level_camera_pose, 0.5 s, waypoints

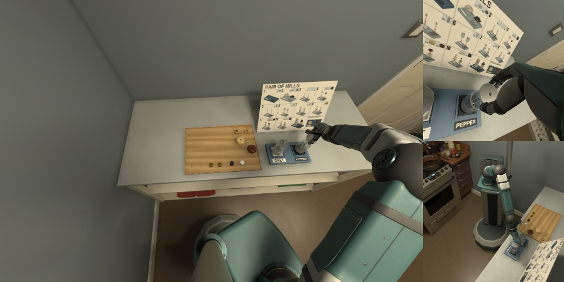R 518 711 399, 0 100 0, 53 0 85, 48, tips 15 13 125, 24 75 125, 6 77 125. Base. Head 62 62. Camera 885, 0 88 47, 100 0 0
R629678350500600500553500585048t500500500i500500500m500500500 B500500500 E500500

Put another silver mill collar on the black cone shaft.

R629689350500600500553500585033t501514498i499492499m500495499
